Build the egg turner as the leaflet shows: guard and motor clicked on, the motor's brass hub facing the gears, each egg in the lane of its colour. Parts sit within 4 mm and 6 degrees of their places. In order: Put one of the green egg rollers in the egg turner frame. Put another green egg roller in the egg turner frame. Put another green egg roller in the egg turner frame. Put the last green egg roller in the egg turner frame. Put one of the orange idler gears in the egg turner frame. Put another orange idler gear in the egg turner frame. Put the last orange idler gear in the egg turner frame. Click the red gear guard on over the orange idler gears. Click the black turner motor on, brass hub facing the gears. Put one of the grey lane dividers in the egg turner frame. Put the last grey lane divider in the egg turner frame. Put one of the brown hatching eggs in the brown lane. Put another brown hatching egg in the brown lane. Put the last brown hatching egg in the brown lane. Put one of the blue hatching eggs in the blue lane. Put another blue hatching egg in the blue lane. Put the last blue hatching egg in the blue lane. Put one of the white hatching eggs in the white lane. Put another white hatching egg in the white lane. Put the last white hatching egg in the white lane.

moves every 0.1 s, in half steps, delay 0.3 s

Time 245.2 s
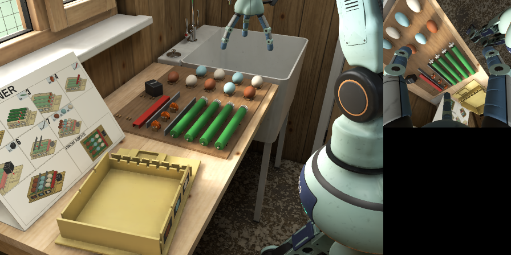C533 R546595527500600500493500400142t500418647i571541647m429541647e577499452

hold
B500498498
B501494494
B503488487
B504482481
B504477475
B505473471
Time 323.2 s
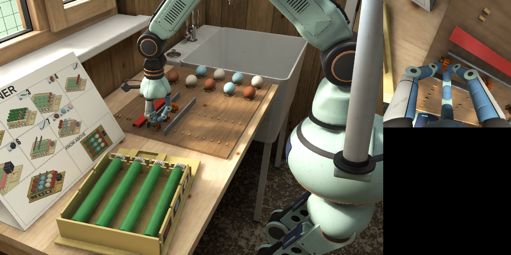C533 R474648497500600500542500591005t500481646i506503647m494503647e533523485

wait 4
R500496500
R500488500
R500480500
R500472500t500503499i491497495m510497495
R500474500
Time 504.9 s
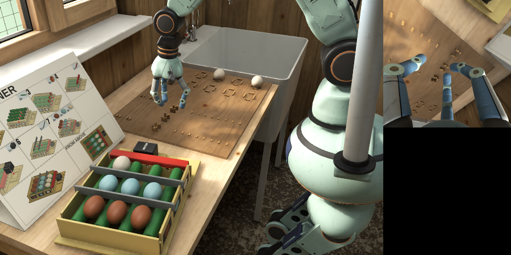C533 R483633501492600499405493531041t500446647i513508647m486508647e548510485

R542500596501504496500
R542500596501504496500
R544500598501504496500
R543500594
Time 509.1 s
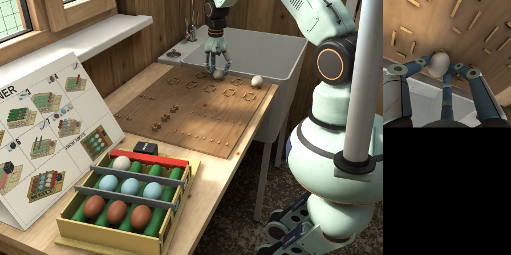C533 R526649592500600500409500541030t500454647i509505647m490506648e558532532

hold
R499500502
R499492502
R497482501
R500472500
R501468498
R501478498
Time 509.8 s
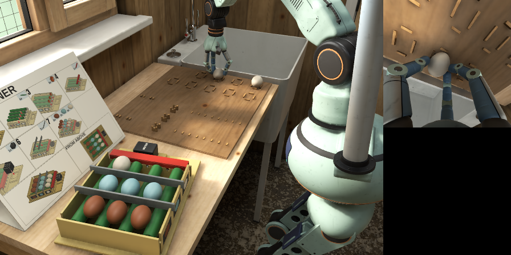C533 R526648593500600500409500541030t500454647i509506647m489506648e558532532

R500492500
hold
hold
R489496471
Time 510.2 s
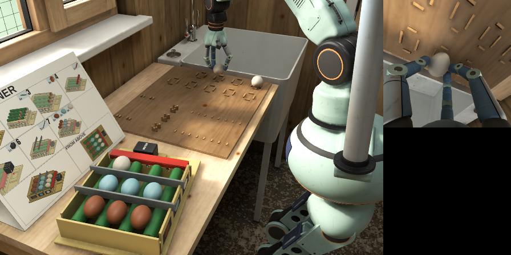C533 R526643592500600500409500541030t500454647i509506647m489506648e559529530

R477494439500498500500
R469492415
R466492405499496502500
R464492398
R463492400499496502500
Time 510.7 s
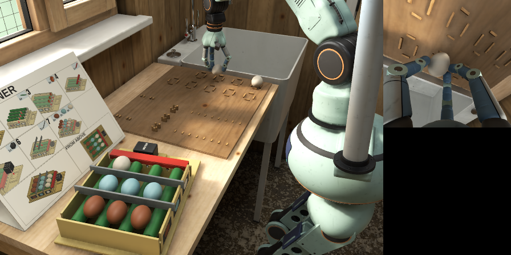C533 R523643586500600500409500541030t500454647i509506647m489506648e558526527

R463490400499496502500
R463490400499496502500
R465492403499496502500
R466492403499496504500
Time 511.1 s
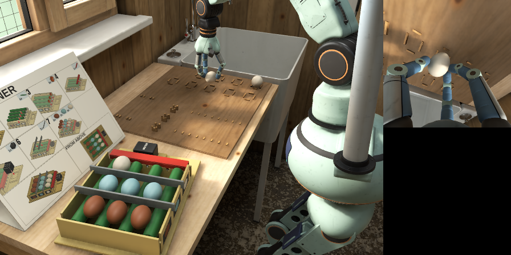C533 R516641565499600500408498538030t500454647i509506647m489506648e555518515

R465492403
R463490400499498502500
R463492400499496502500
R465492403499496504500
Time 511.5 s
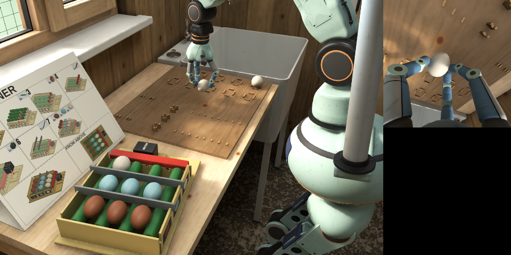C533 R508639544497600501407497536030t500454647i509506647m489506648e554512504

R464492404499496504500
R465492403499496502500
R463492402499496502500
R465490403499496502500
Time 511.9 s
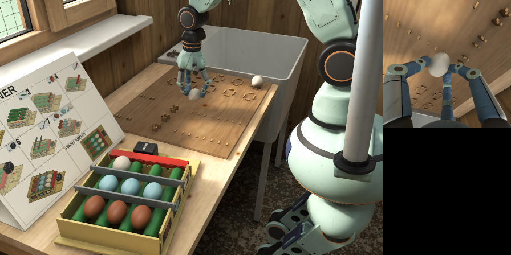C533 R500637522495600501406495533030t500454647i509506647m489506648e553509493

R463490400499496502500
R463492402499496504500
R463492402
R465492403499496502500
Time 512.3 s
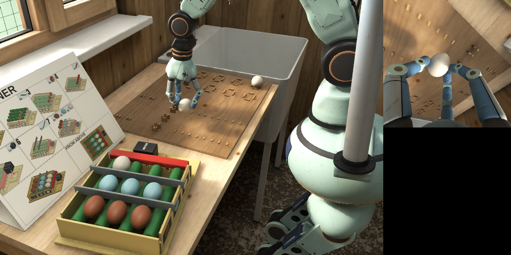C533 R492635500493600501405493531030t500454647i509506647m489506648e551507484

R465492401499496502500
R463492400499496504500
R463492400
R463492402499496502500
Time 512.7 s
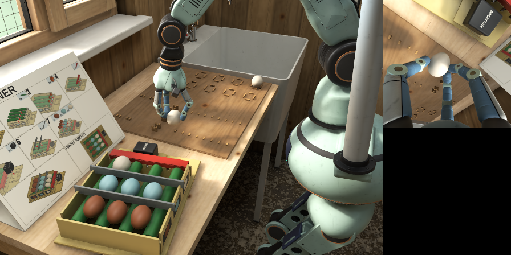C533 R484634479492600502404492528030t500454647i509506647m489506648e549508476

R463494402499496502500
R465496403499496504500
R467498408499496504500
R469500415
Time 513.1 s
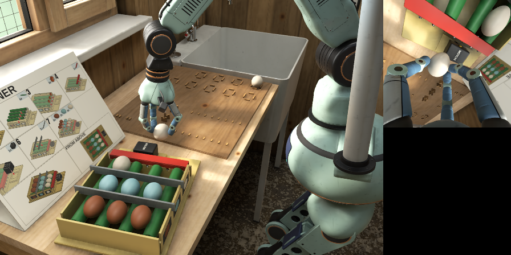C533 R476632457490599502404490526030t500454647i509506647m489506648e545510467

R475508434499498502500
R483514453
R492512476
R497506490
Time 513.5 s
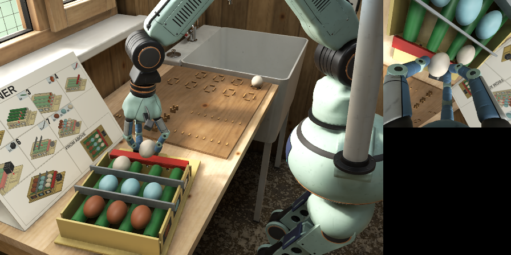C533 R468632437488599501404488524030t500454647i509506647m489506648e540515458

hold
hold
R500516500500498500500
R500532500
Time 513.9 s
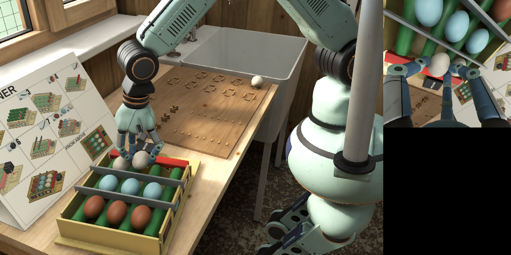C533 R466634430488599501403488523030t500454647i509506647m489506648e538518454

R500534500
R500524500
R500514500
hold
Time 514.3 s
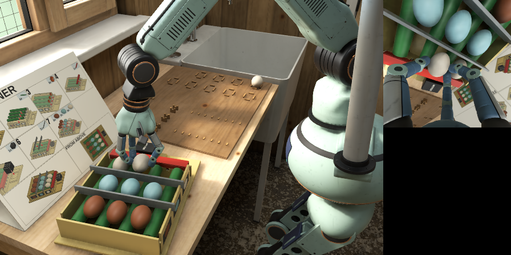C533 R466637430488599501403488522030t500454647i509506647m489506648e536520453

hold
Rt500491500i503501500m501500500
Rt500490500m501500500
Rt500490500i502502500m499500500
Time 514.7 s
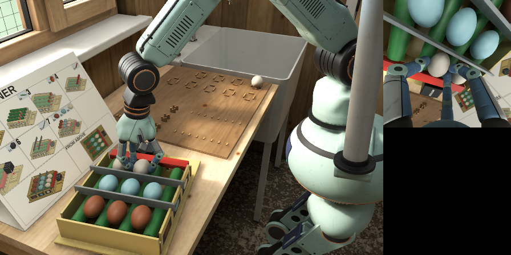C533 R466641430488599501403488522030t500454647i509506647m489506648e535521453

Rt500494499i502502500m499500500
Rt500499500
Rt500501500i501500500
Rt500502500
